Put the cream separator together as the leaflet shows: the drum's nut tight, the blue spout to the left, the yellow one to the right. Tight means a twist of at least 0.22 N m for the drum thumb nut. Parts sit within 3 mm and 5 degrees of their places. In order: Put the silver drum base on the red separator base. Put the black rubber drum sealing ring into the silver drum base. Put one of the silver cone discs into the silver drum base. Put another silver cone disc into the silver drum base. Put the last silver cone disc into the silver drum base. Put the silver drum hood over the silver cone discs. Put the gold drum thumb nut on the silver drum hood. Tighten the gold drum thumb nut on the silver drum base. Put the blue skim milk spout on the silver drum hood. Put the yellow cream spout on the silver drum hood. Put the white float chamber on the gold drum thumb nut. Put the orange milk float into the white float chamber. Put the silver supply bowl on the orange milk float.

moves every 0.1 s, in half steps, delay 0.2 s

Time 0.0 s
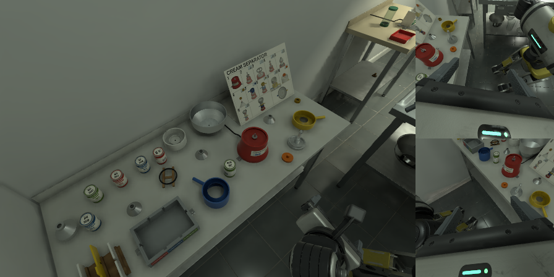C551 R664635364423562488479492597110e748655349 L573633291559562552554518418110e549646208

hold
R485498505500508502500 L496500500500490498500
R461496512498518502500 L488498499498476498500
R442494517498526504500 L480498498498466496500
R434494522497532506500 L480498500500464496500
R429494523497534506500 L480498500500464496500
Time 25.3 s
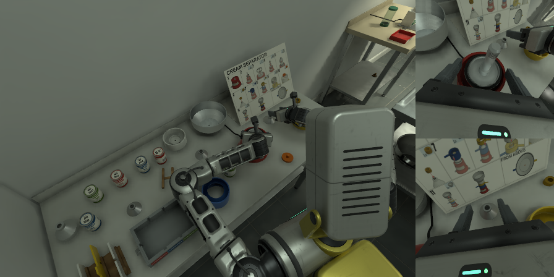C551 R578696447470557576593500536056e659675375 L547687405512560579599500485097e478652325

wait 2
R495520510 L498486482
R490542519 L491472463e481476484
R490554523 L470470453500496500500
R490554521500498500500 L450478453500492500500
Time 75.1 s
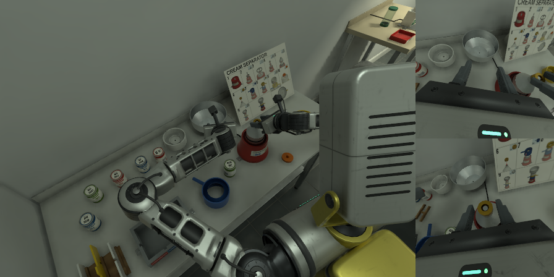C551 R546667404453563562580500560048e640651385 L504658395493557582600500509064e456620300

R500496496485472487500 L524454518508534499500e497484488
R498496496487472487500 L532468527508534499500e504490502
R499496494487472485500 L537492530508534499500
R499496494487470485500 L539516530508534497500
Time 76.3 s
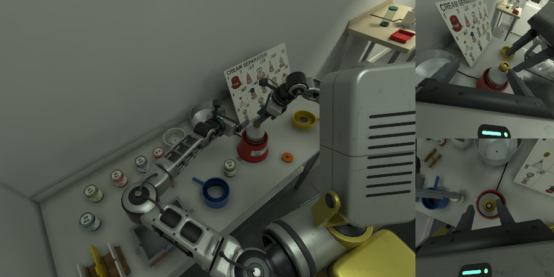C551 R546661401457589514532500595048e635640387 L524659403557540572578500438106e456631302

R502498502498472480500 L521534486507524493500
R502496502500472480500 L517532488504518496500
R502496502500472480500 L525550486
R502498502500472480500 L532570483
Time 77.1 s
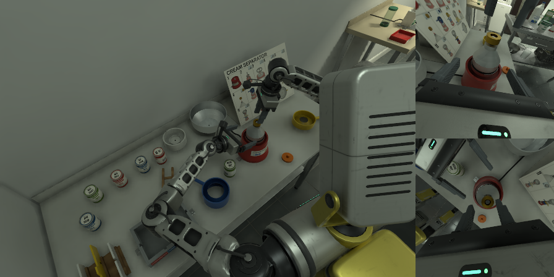C551 R546660402485599498488500599048e620632389 L536681396576533556560500420106e460658302

R500500504503480486500
R502500504503486490500e488480497
hold
R500498500500498500500 L500500500
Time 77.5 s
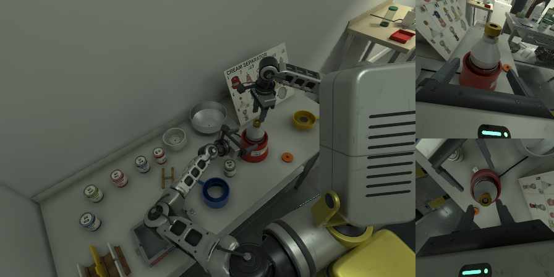C551 R546659403498600499470500595048e615625389 L537684396576533556560500420106e461661301

hold
hold
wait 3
R500516500502510500500e504496500 L515510511
R500532500502518500500e506494501 L532520525
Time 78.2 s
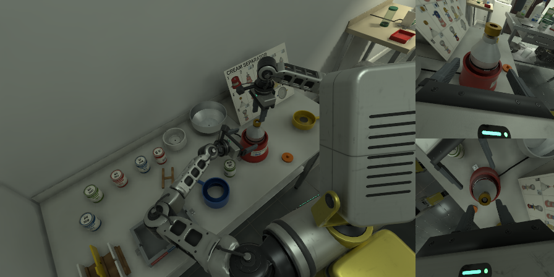C551 R547659403500600499467500594048e615623389 L537684396576533556560500420106e461661301

R500538502500522500500e506502501 L541522532
R500536502500522500500 L541518534
R500530500500518500500 L536512527500500500500
R500520500500514500500 L528506521
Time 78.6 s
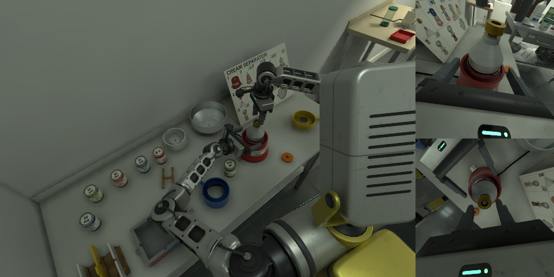C551 R547665404500600500478500598048e616623389 L543687400576533556560500420106e466663306

R500510498 L515502511
hold
hold
hold
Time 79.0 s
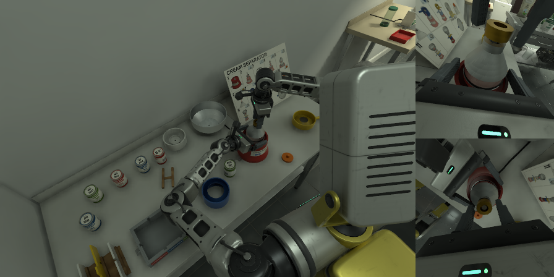C551 R547670404500600500488500599048e617625389 L549689405576533556559500419106e471664312

R500500500500458500496
R500500500500418500500
R500500500500404500500
R500500500502402500500
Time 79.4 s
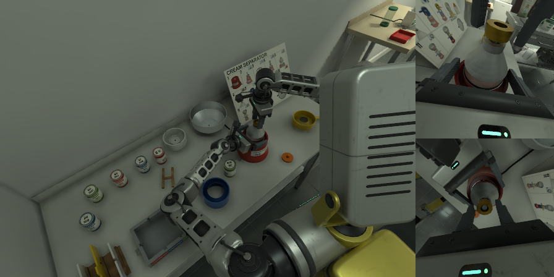C551 R547670403500600500467500594044e617625389 L549689405576533556559500420106e471664312

R500500500502402500500
R500500502500404498500
R500500502500404498500
R500500500500402500500
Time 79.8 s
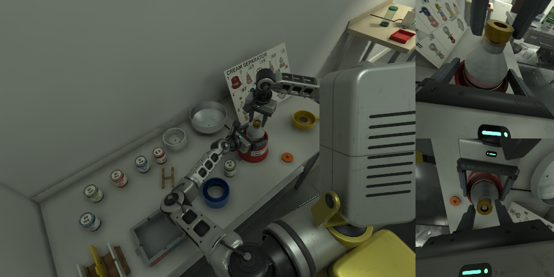C551 R547670403500600501412499547044e617626389 L549689405576533556560500420106e471664312

R500500498500402500500
R500500500500402498500
R500500500500402498500
R500500500500404500500
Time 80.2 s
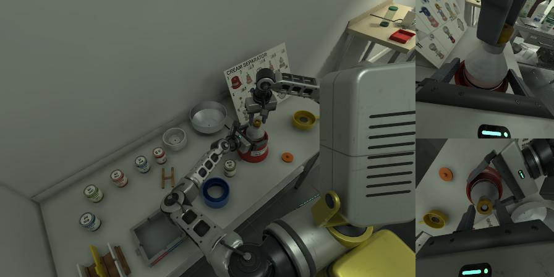C551 R547670403500600501403500474044e616627389 L549689405576533556560500420106e471664312

R500500500500404500500
R500500500500410500500
R498500500500444500500
R500500500500480500500
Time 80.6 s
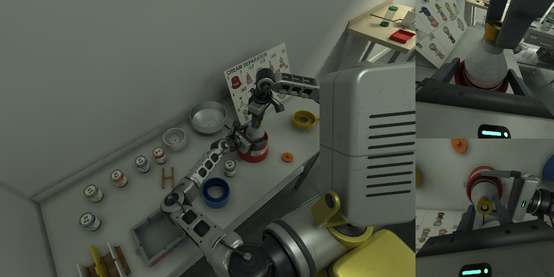C551 R547670404500600500446500416044e616628389 L549689405576533556560500420106e471664312

hold
hold
R500500500500502500481 L500500500500500500460
L500500500500500500460
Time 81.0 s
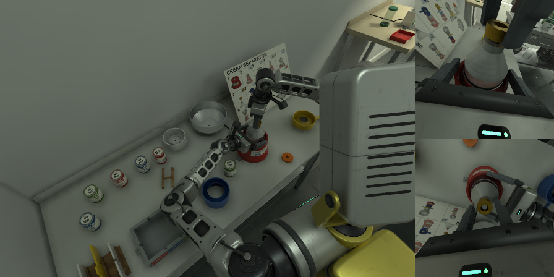C551 R547670403500600500461500408044e616628389 L549689405576533556560500420106e471664312

L500500500500500500460
L500500500500500500490
R500500500500506498492 L500500500500500500490
R500500500500544500500e498490500 L500500500500500500490
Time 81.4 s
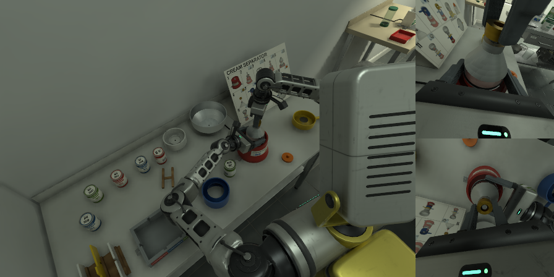C551 R547670403500600500460500408032e616628389 L549689405576533556559500420085e471664312

R500500500500586500500
R500500500500604500500
R500500500500608500500
R500502500500608500500
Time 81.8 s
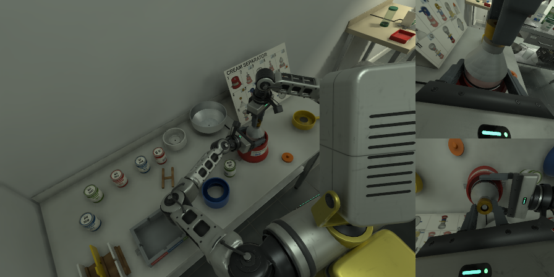C551 R547670404500600501425500434032e616627389 L549689405576533556559500420085e471664312

R500502500500608500500
R500502500500608502500
R498502500500608502500
R498502500500606502500
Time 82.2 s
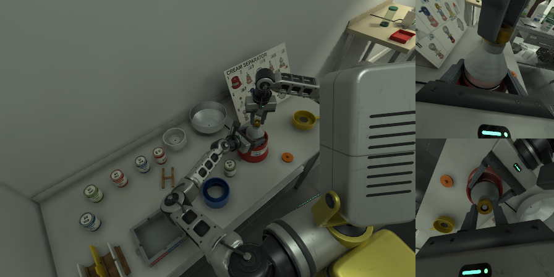C551 R547670404500600501401500511032e616627389 L549689405576533556559500420085e471664312

R498502500500606502500
R498502500500608502500
R498502500500608502500e500494500
R498502500500608502500
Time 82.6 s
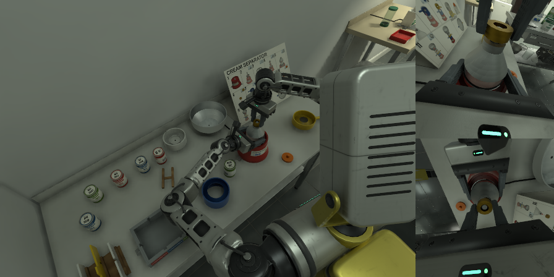C551 R547670404501600500440500580032e616626389 L549689405576533556559500420085e471664312

R498502500500608502500
R498502500502608502500
R498502502502608502500
R498502502500606502500
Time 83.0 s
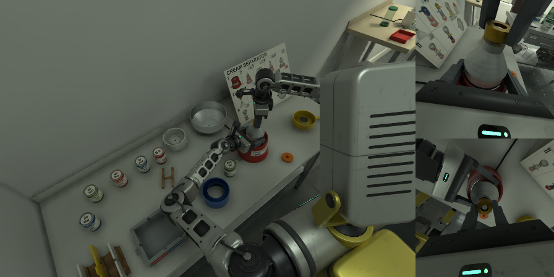C551 R547670403501600500518500598032e616625389 L549689405576533556559500420085e471664312

R498502502500606502500
R498502502502608500500e502490498
R498502502502608500500
R498502502502608502500
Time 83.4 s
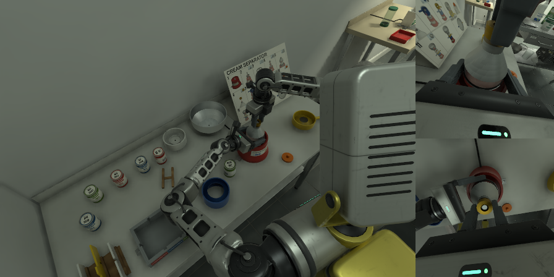C551 R547670403500600500584500554032e617625389 L549689405576533556559500420085e471664312

R498502502502608502500
R498502502502608500500
R500502502500608500500
R500502502500608502500
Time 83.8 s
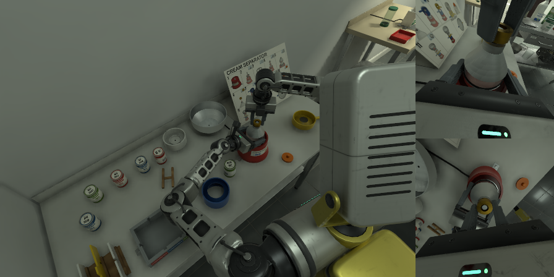C551 R547670403500600500597500475032e617623389 L549689405576533556559500420085e471664312

R500502502502608500500
R500502502502608500500
R500502502500600500500
R500502502500562500500
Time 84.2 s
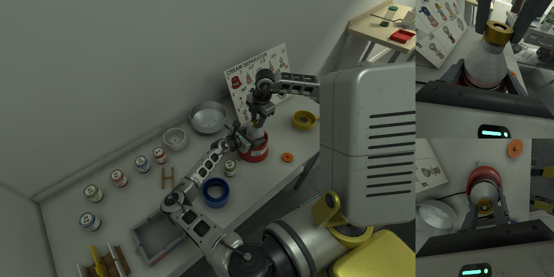C551 R547670403500600500547500412032e617623389 L549689405576533556559500420085e471664312

hold
hold
hold
R500502500502500500514
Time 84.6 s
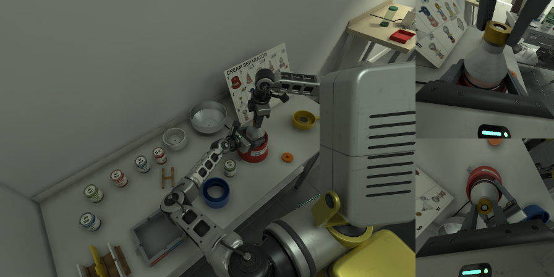C551 R547670403500600500511500401032e617622389 L549689405576533556559500420085e471664312

R500502500502500500512
R500502502500500500500
hold
R500500498500476500500
R500500498500432500500
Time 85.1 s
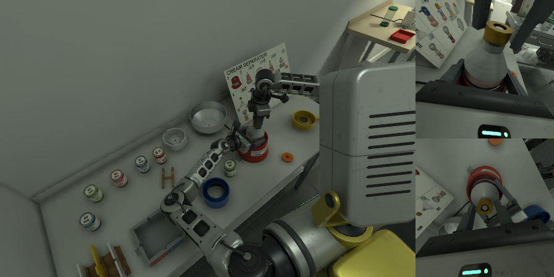C551 R547670404500600500511500401044e617622389 L549689405576533556559500420085e471664312

R500500500500402500500e500498500
R500500500500394500500
R500500500500392500500
R500500500500392500500
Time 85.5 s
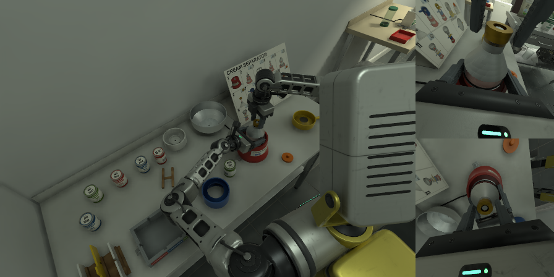C551 R547671403500600500553500415044e617623389 L549689405576533556559500420085e471664312

R500500500502392500500
R500500500502392500500
R500500500500394498500
R500500500500394498500
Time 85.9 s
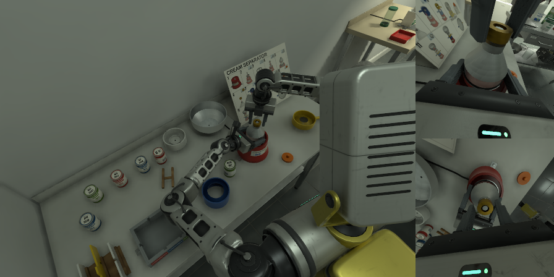C551 R547671403500600500598500481044e617624389 L549689405576533556559500420085e471664312

R500500500500392500500
R500500500500392500500
R500500500500394500500
R500500500500394500500
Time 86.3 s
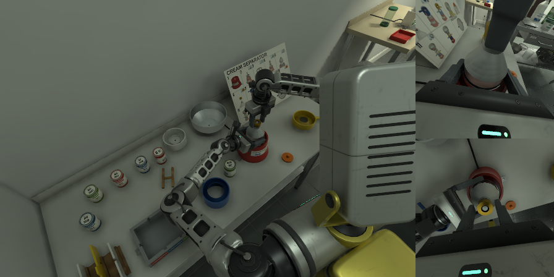C551 R547670403500600500581500559044e617625389 L549689405576533556559500420085e471664312

R500500500500392500500
R500500500500392500500
R500500500500394500500
R500500500500394500500
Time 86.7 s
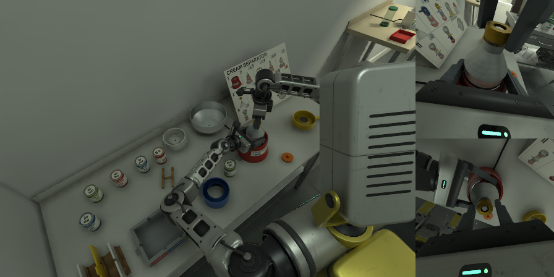C551 R547671403500600500512500599044e617626389 L549689405576533556559500420085e471664312

R500500500500392498500e498498500
R500500500500392498500
R500500500500392500500
R500500500500394500500
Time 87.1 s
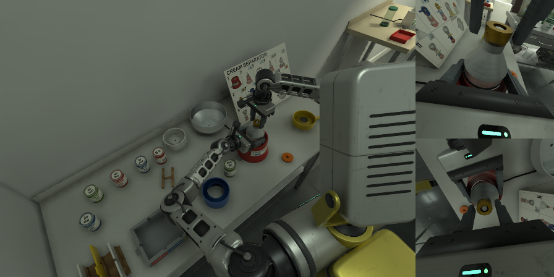C551 R547671404500600500435500576044e616627389 L549689405576533556559500420085e471664312

R500500500500394500500
R500500500500392500500
R500500500500392500500
R500500500500394500500
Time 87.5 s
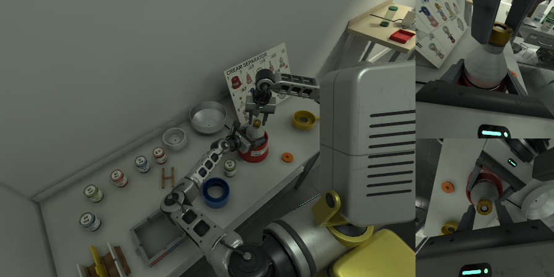C551 R547670403500600500400500505044e616627389 L549689405576533556559500420085e471663312

R500500500500394498500
R500500500500392498500
R500500500500416500500
R500500500500460500500
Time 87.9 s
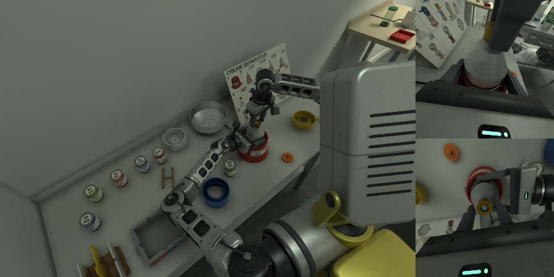C551 R547670404500600500429500430044e616628389 L549689405576533556559500420085e471663312

hold
hold
hold
R500500500500502500481
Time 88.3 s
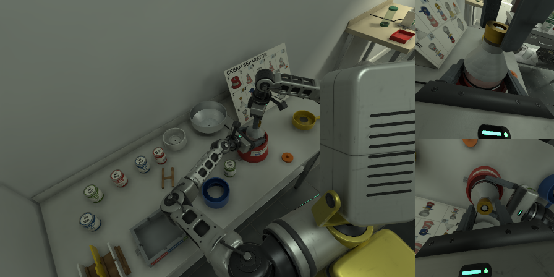C551 R547670404500600500460500408044e616628389 L549689405576533556559500420085e471663312

hold
hold
hold
R500500500500524500500
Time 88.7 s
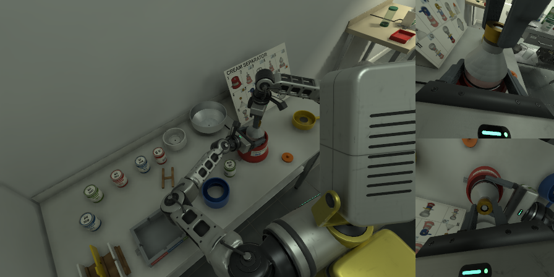C551 R547670404500600500459500409032e616628389 L549689405576533556559500420085e471664312

R500500500500568502492e500490500
R500500500500598502500
R500500500500606500500
R500500500500606500500
